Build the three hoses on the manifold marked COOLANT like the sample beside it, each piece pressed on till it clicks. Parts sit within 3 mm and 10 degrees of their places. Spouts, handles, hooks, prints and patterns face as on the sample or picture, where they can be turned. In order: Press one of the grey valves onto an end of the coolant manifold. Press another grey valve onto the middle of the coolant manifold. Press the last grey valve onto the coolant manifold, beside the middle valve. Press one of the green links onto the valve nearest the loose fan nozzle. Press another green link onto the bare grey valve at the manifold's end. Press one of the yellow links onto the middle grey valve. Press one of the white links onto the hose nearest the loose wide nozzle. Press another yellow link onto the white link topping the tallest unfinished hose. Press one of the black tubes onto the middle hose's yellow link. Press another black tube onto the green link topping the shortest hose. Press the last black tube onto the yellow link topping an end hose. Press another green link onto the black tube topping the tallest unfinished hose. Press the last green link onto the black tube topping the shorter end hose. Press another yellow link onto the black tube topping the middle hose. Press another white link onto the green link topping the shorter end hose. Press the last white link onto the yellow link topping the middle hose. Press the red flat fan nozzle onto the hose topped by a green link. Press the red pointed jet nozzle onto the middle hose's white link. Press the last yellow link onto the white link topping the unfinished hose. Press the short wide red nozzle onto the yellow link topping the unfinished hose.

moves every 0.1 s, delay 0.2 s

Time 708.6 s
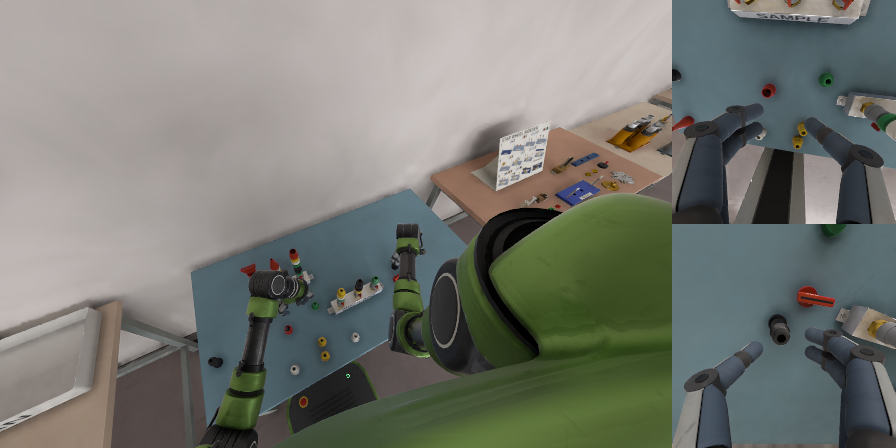C553 R570724376492599490438487423046t500468645i512531646m488531647e547657284 L459701313488599493589513544045t500531645i512470647m488469646e444659222

L443514473500496501500
L443514473500495501500
L444514473500495501500
L444515472500495501500
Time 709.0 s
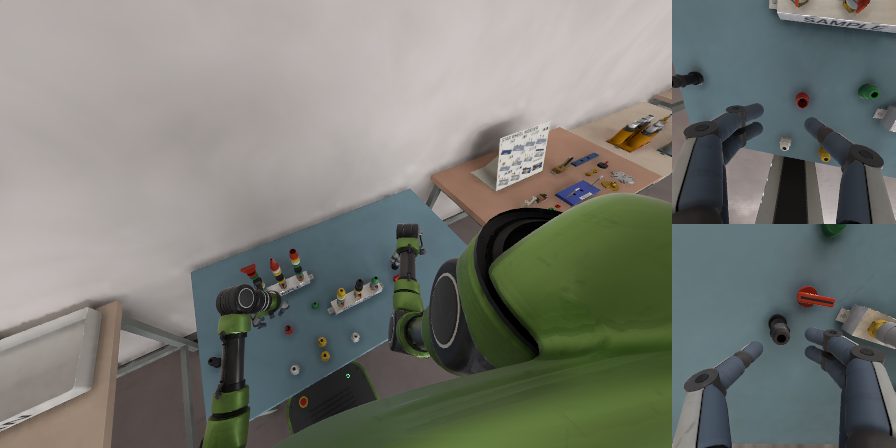C553 R570724376492599490438487423046t500468645i512531646m488531647e547657284 L438706304489599493587513548045t500531645i512470647m488469646e445659214

L444516472500495501500
L445517471500494501500
L445517470500493501500
L446517470500493501500
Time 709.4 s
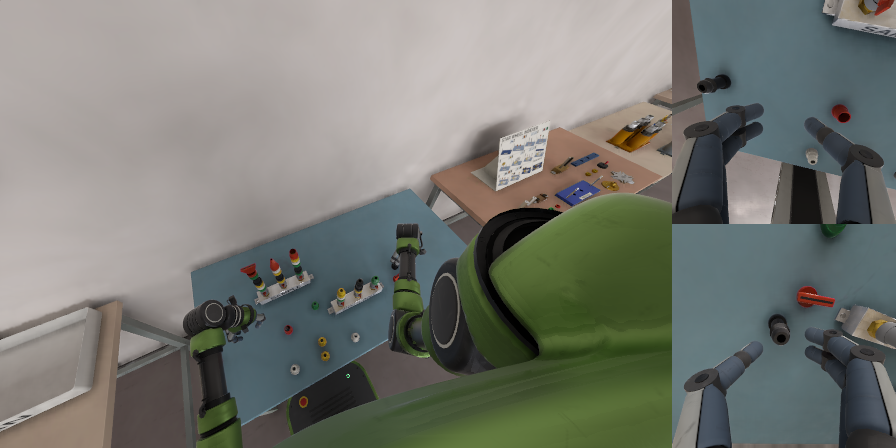C553 R570724376492599490438487423046t500468645i512531646m488531647e547657284 L419712295490599493583513554045t500531645i512470647m488469646e448658212

L447518470500493501500
L452517472500493501500
L459516475500494501500
L470514480500495501500
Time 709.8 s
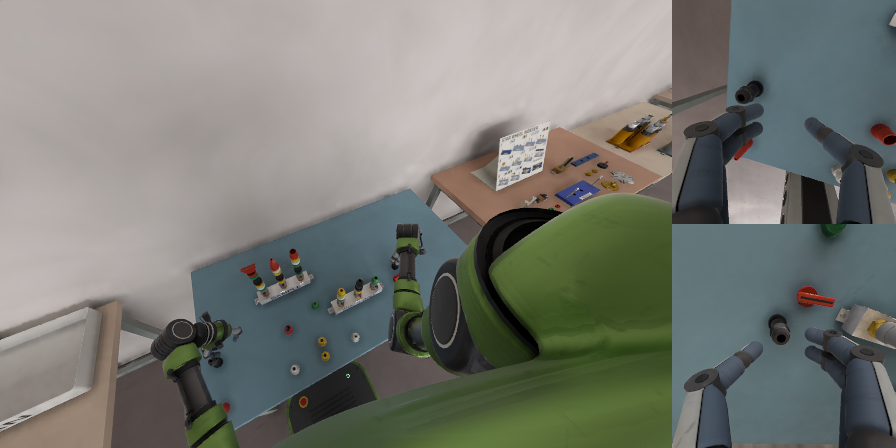C553 R570724376492599490438487423046t500468645i512531646m488531647e547657284 L400718284490599492579512561045t500531645i512470647m488469646e450659214

L479511486
L488506492499498501500
L495503496
hold
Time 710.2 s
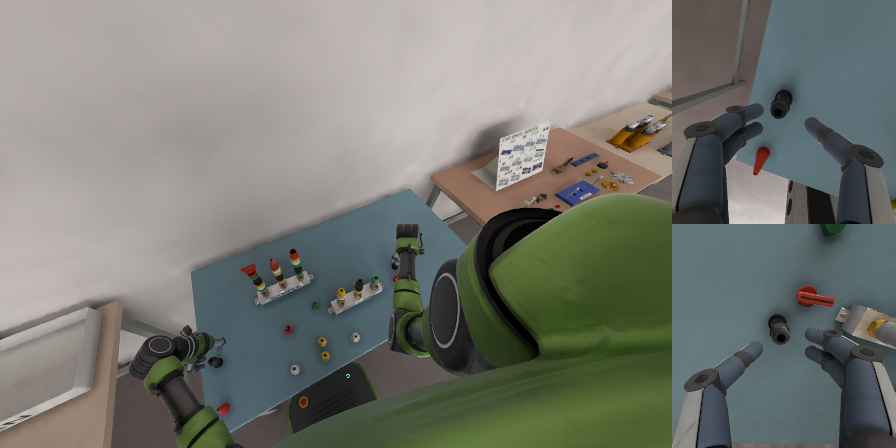C553 R570724376492599490438487423046t500468645i512531646m488531647e547657284 L390723278490599492575512565045t500531645i512470647m488469646e449659217

hold
hold
hold
hold
hold
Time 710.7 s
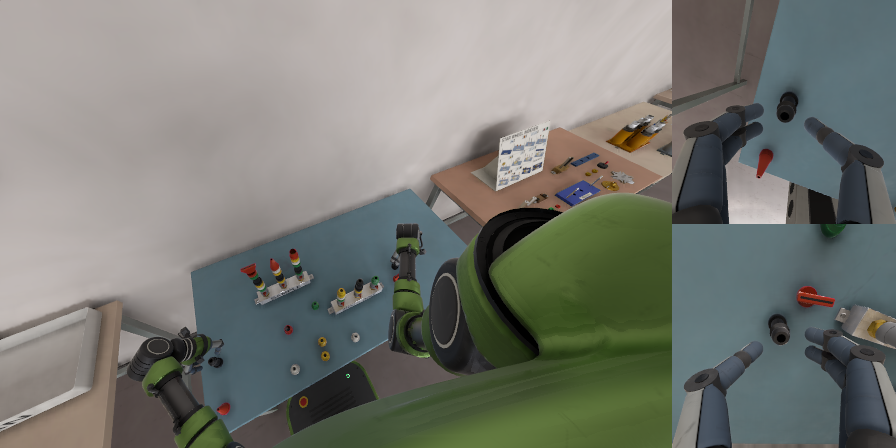C553 R570724376492599490438487423046t500468645i512531646m488531647e547657284 L389723278490599491575514565045t500531645i512470647m488469646e448659217

L501500500
hold
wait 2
R502510500501499500500t500504500i500496500m500495500
R503519501t500512500i500488500m500487500
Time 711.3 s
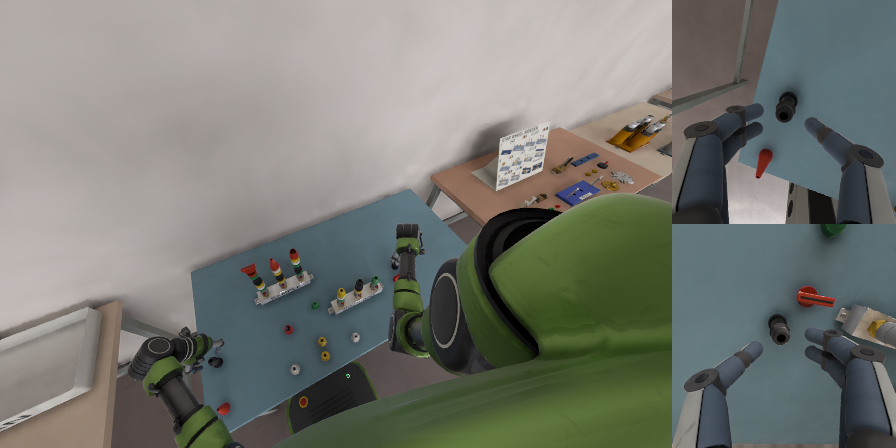C553 R570724376492599490438487423046t500468645i512531646m488531647e547657284 L389724278490599491575514565045t500531645i512470647m488469646e448659217

R503524501
R502520500t500512500i500488500m500489500
R501513499t500510497i500492498m500491497
R500506499t500525489i500481493m500479492
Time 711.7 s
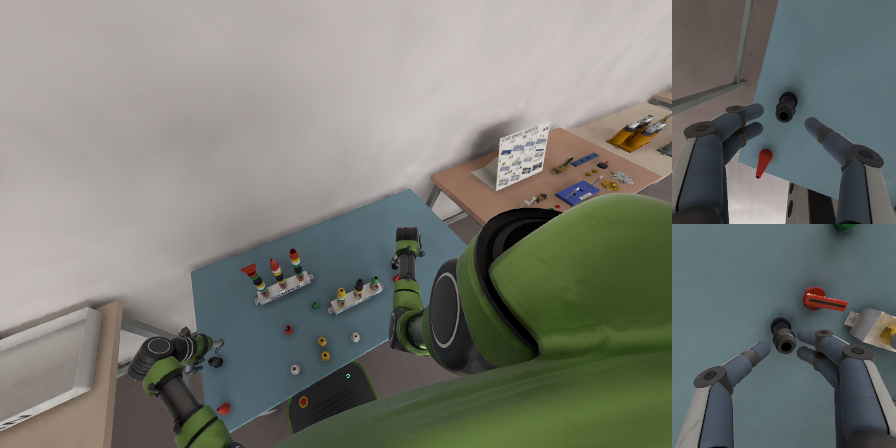C553 R571732376492599490438487422020t500481645i512518647m488518647e547657285 L389724278490599491575514565045t500531645i512470647m488469646e448659217

Rt500527485i500478490m500477489
R500498499t500523489i500481493m500480492
R500489499i500481492
R499478498i500480492m500480492
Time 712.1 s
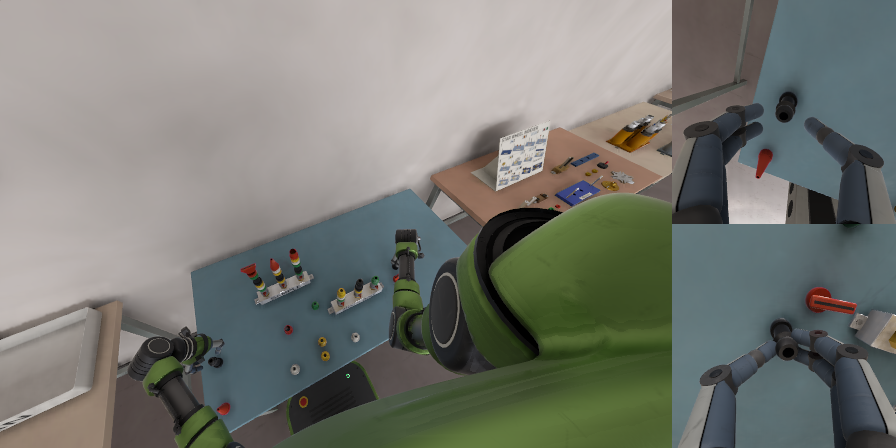C553 R571732376492599490438487422013t500486643i512516645m488515646e548657285 L389724278490599491575514565045t500531645i512470647m488469646e448659217

R496466495
R493459492
R494468493
R497482495
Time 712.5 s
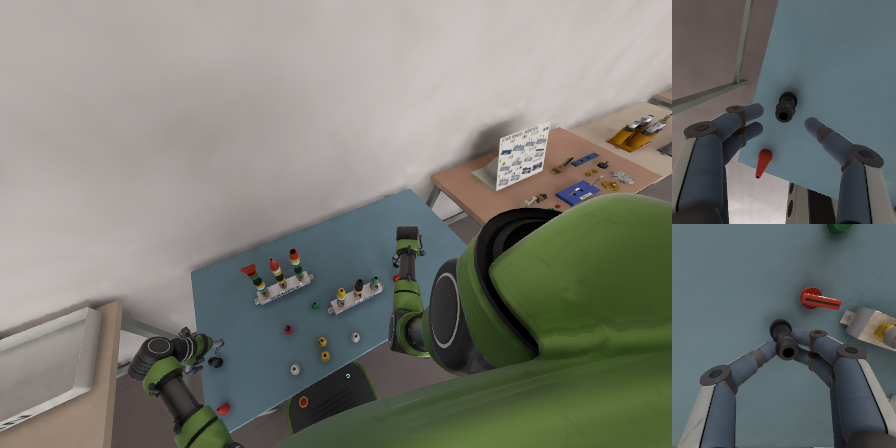C553 R570721375492599491438488422013t500485643i512516645m488515646e547658282 L389724278490599491575514565045t500531645i512470647m488469646e448659217

hold
hold
Rt500520490i500481492m500481492
hold
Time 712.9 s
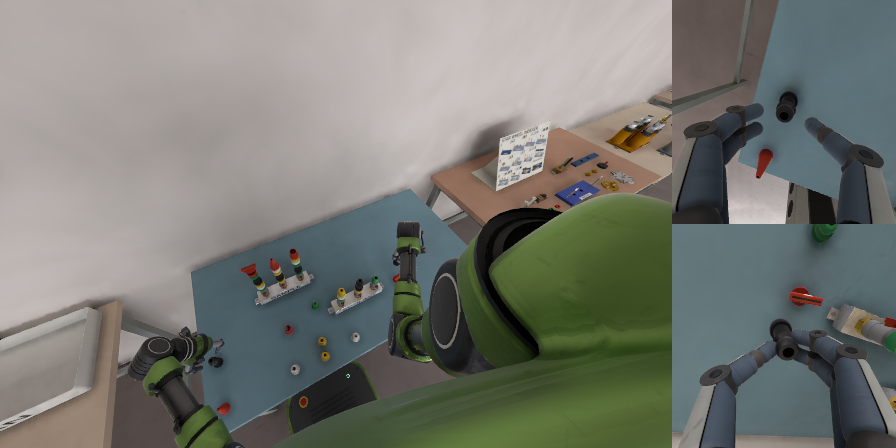C553 R569718374492599490438487422013t500485643i512516645m488515646e546658281 L389724278490599491575514565045t500531645i512470647m488469646e448659217

hold
R496489496
R491479492
R482470483499500501500
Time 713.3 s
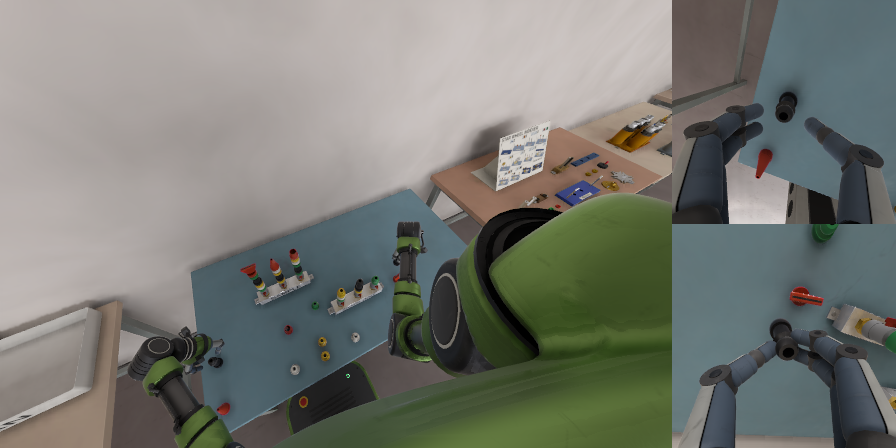C553 R569718374492599490438487422013t500485643i512516645m488515646e546658281 L389724278490599491575514565045t500531645i512470647m488469646e448659217

R474466475
R467463467
R462463463
R460464461499500501500
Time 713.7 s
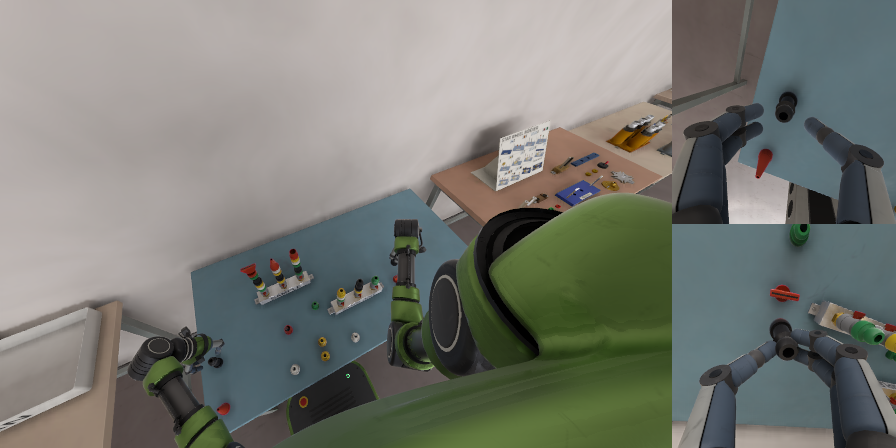C553 R560705365491599490438487422013t500485643i512516645m488515646e545659274 L389724278490599491575514565045t500531645i512470647m488469646e448659217

R460466461
R462474464
R466484468499500501500
R476497477
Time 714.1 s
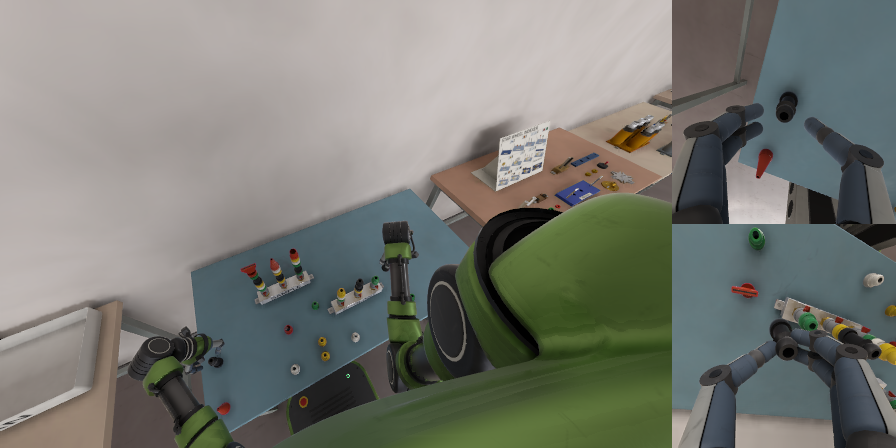C553 R547695354491599490438486422013t500485643i512516645m488515646e544659263 L389724278490599491575514565045t500531645i512470647m488469646e448659217

R486507486499500501500
R494508493
R498505497499500501500
hold
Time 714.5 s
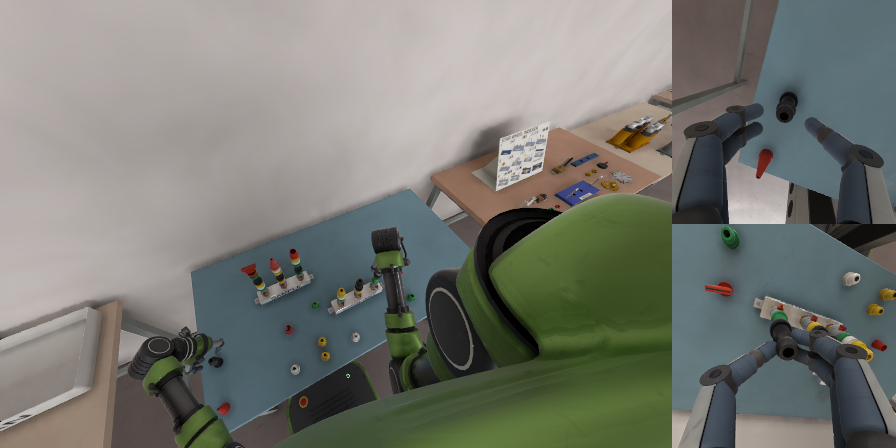C553 R541695348490599489438485423013t500485643i512516645m488515646e545658258 L389724278490599491575513565045t500531645i512470647m488469646e448659217

hold
hold
R501504499t500524488i500477489m500477489
R501508499t500533479i500469483m500470483
R501513499t500534478m500469482
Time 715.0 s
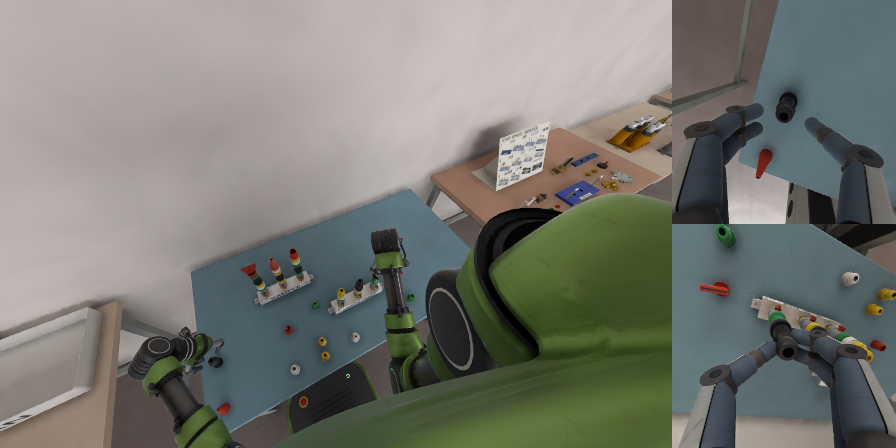C553 R540696348490599488439484423013t500485643i512516645m488515646e545658257 L389724278490599491575513565045t500531645i512470647m488469646e448659217

R501514499i500468483m500469483
R501515499501500500500
R501516499
R501519499
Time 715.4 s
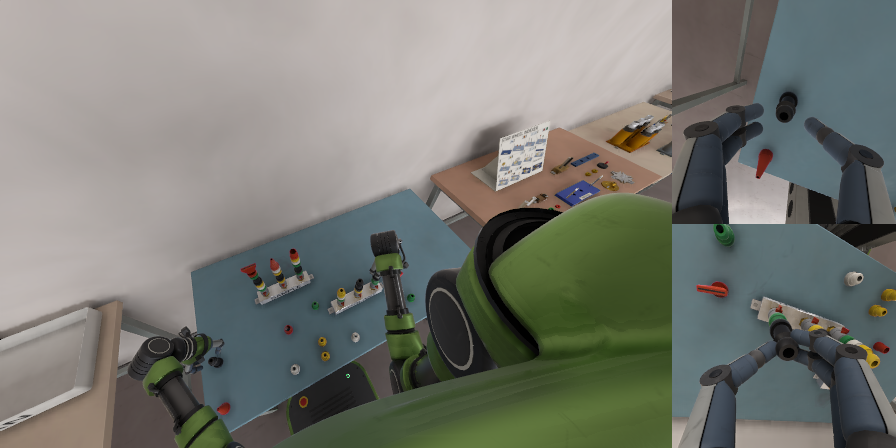C553 R541701348490599488439484423011t500486643i512515645m488514645e545658256 L389724278490599491575513565045t500531645i512470647m488469646e448659217

R501520500
R500520499
Rt500532479i500469484
R501512498
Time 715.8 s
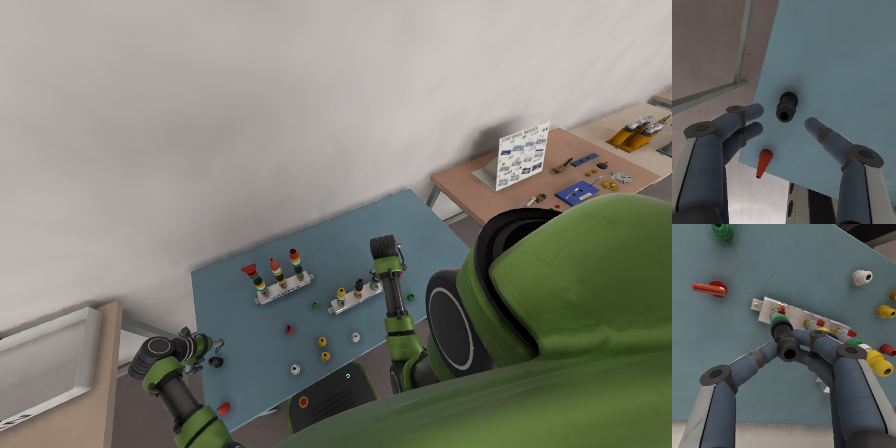C553 R541704350490599490439486422009t500489640i512516645m488514645e545658257 L390724279490599491575513565045t500531645i512470647m488469646e449659218

R501507498
R500500498
R500495498
R500494498
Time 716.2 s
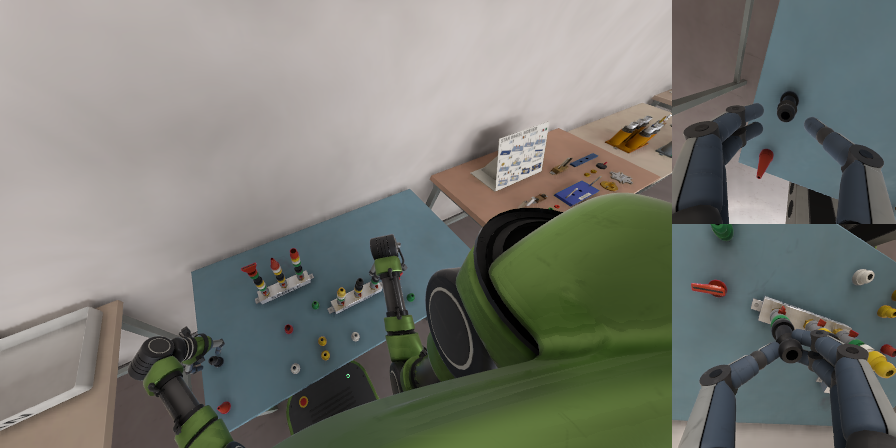C553 R541704349489599489439485423009t500489640i512517645m488514645e545658257 L389724278490599491575513565045t500531645i512470647m488469646e449659218

hold
hold
hold
hold
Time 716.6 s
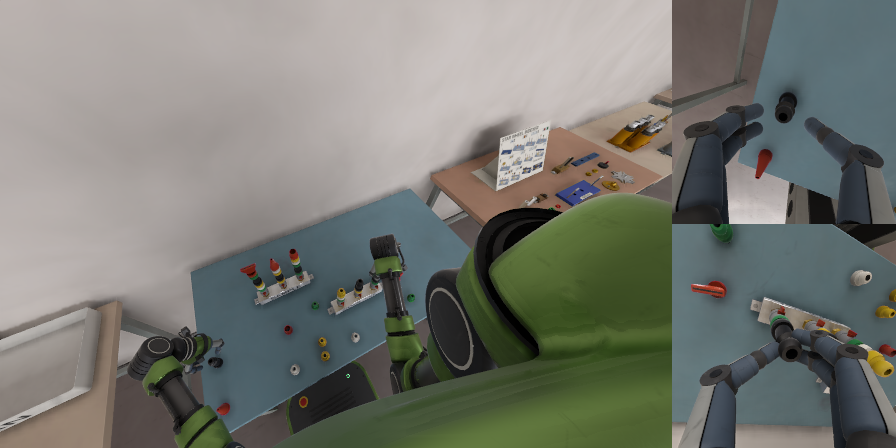C553 R541704347490599488439485423010t500489640i512517646m488514646e545658255 L389723278490599491575514565045t500531645i512470647m488469646e448659216

R500497500t500525486i500475488m500475488 L500510497501500500500t500496500i500504500m500504500
Rt500509496i500491497m500491497 L501520496t500489500i500512500m500511500
R501490499t500499500i500501500m500501500 L501525496t500489500i500512500m500511500
R502481497t500498500i500502500m500502500 L501522498t500489500i500511500m500511500
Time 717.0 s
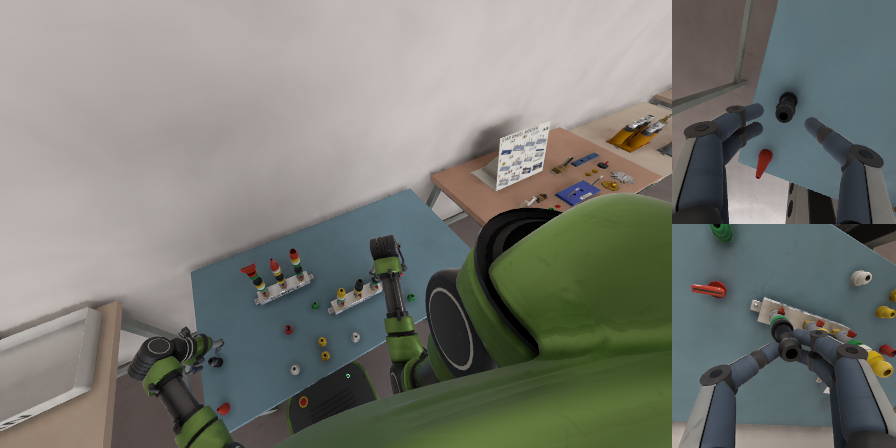C553 R541704348490599489439485423010t500488641i512517646m488515646e545658255 L389726277490599492575513565038t500528645i512473647m488473646e448659216

R510479490500499500500t500498499i500503499m500503499 L500514499t500495499i500504499m500504499
R520486481500498500500t500498499i500502499m500503499 Lt500482493i500514495m500514495
R530508476t500487503i500511500m500514500 Lt500498499i500502499m500502499
R535525476t500486504 L501498499t500487495i500511497m500511497
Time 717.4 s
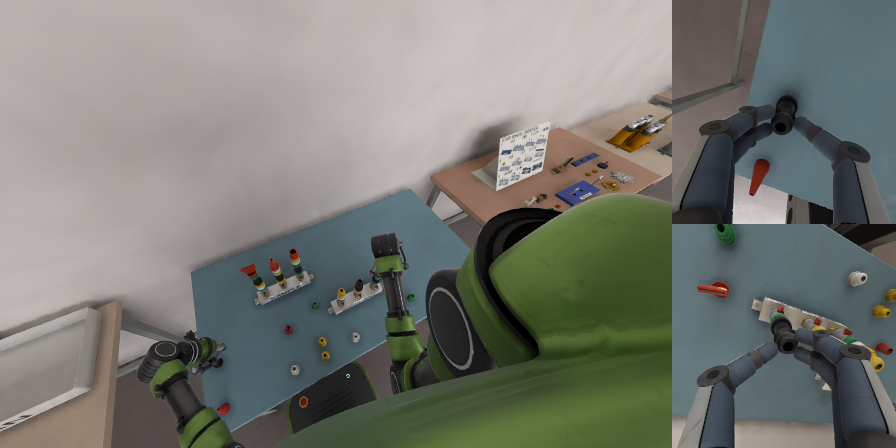C553 R543698346490599489439485422016t500486641i512520646m488518646e545658253 L390732277490599492575513565019t500518645i512483646m488482646e448659217

R538536480t500487504 L503489501t500476487i500521491m500521491
R539540484500502499500m500504500 L507479503t500468481i500526487m500527488
R541541489500504499500t500496501 L519471509t500472484i500523489m500524489
R542540492501506499500 L533469514t500478490i500519492m500520492
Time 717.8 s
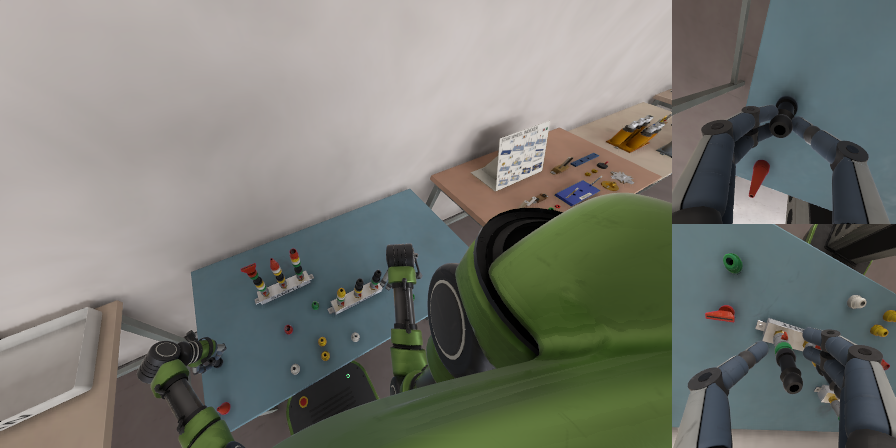C553 R555707339490599489440485422042t500471645i512530646m488530646e541656246 L390731278490599492575513565013t500515643i512486645m488484645e449659217

R543539495501507499500 L545470519500501500500t500483493i500515494m500517494
R543538497501508498500t500499500 L552473522t500481491i500516493m500518493
R539534500500509498500 L555475524t500478489i500518492m500520492
R534529501500509499500 L556477524500501499500t500476488i500520491m500522491
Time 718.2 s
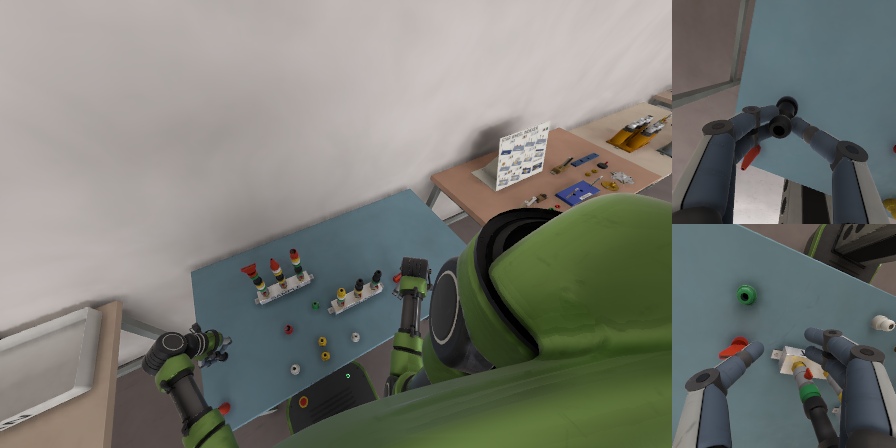C553 R571723337490599490433486427045t500469645i512531646m488531646e537657248 L404719284489599492575514565013t500515643i512486645m488484645e452658211

R526522501500507499500 L555477524501502499500t500476487m500522490
R518516501501505499500 L552479523t500476488
R510509500501503499500 L537485516t500477489m500521491
Li500519492
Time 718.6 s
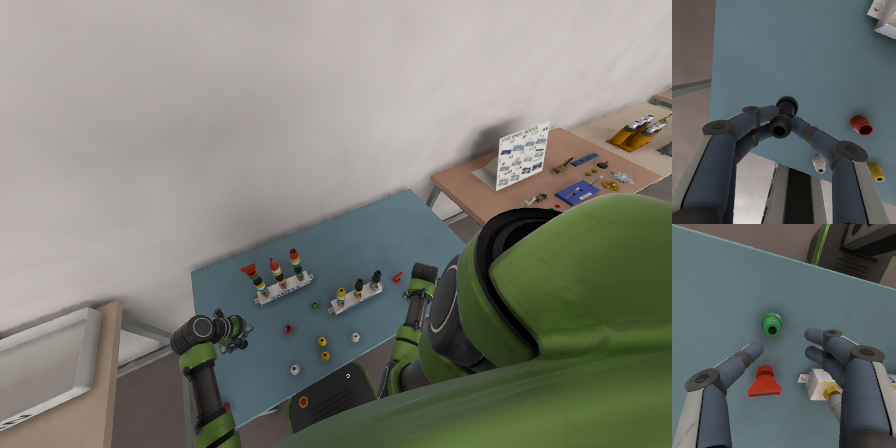C553 R581732337489599491427486433045t500468645i512531646m488531646e537658254 L423711292489599492576514563012t500514643i512486645m488484645e450658207

R501500499
hold
Lt500479490i500518492m500520492
L500499499
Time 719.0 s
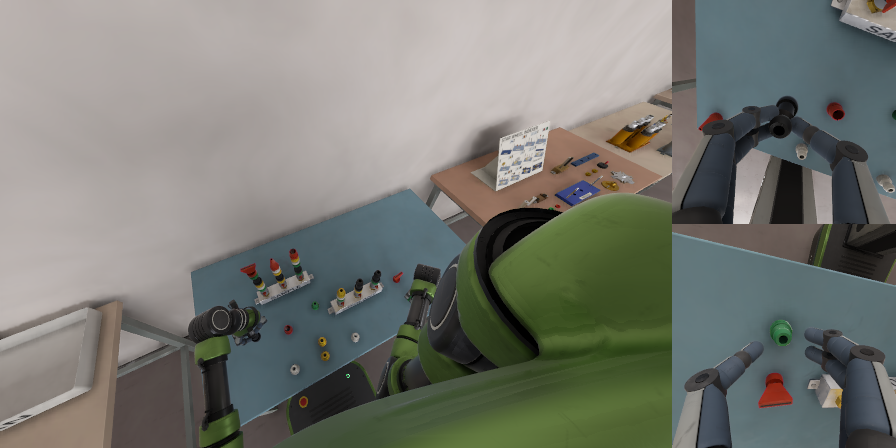C553 R582733338490599492426487434045t500468645i512531646m488531646e537658255 L428709295490599492576513563012t500514643i512486645m488484645e449658207

hold
L503495500t500480490
L508487503t500482492i500516494m500518493
L518481508t500487495i500512496m500513495
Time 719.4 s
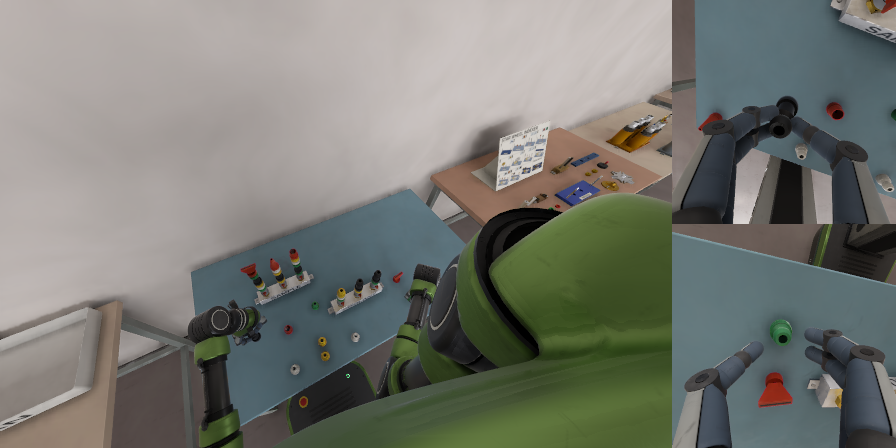C553 R582733338490599492426487434045t500468645i512531646m488531646e537658255 L428709295490599492576513563012t500514643i512486645m488484646e449658207

L531478514499501500500
L542479518
L549480522t500487495i500511495
L552482523500501500500
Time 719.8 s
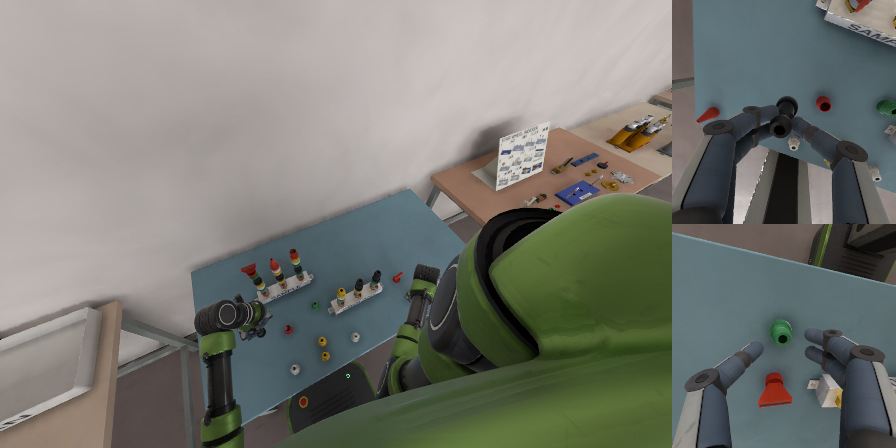C553 R582732338490599492426487434045t500468645i512531646m488531646e537658255 L437702299489599492577513563013t500515644i512486646m488484646e446658209

L554483524500501500500
L555484524500501500500
L555484524500501500500i500511496
L554484523t500488495i500510496m500512495
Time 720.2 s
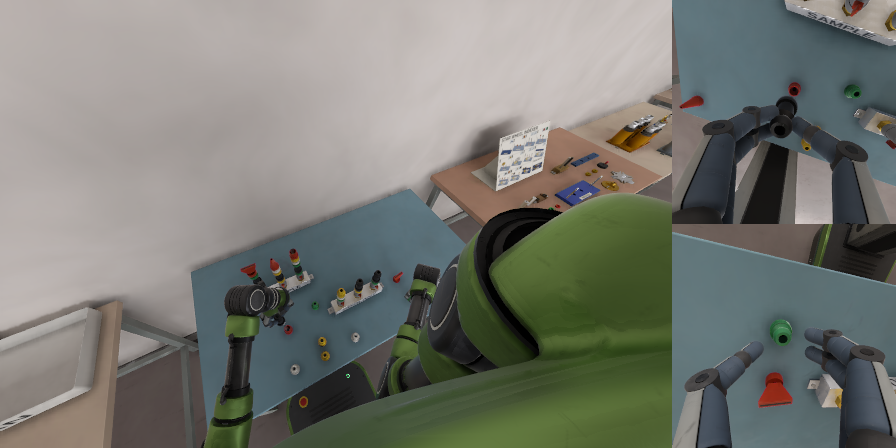C553 R582733337490599492426487434045t500468645i512531646m488531646e537658255 L456696308488599491577515562013t500515644i512486645m488484646e444659218

L554484523500502499500
L554483524t500487495i500511496m500513495
L554483524t500485494i500512495m500514495
L554484523500501500500t500483493i500513495m500515494
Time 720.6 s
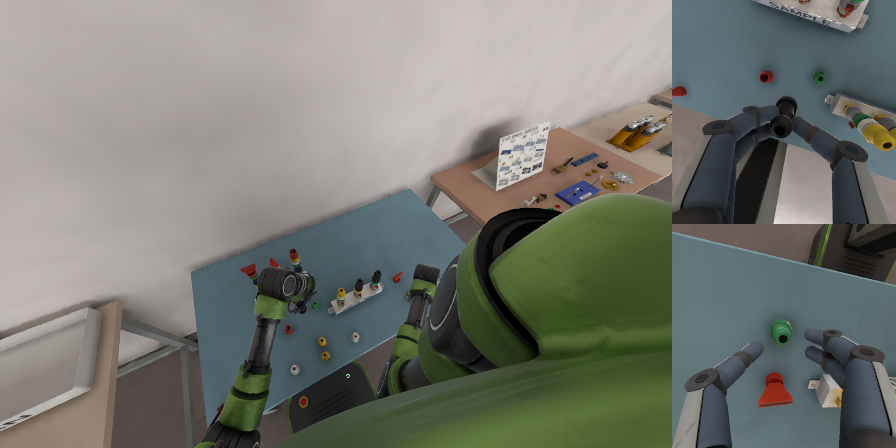C553 R582733337490599492426487434045t500468645i512531646m488531646e537658255 L475691316488599491579515560013t500515644i512486645m488484645e447658231

L554484523499501500500
L552486522t500484493
L546489520500501500500t500483492i500514494m500516493
L537495515t500483493
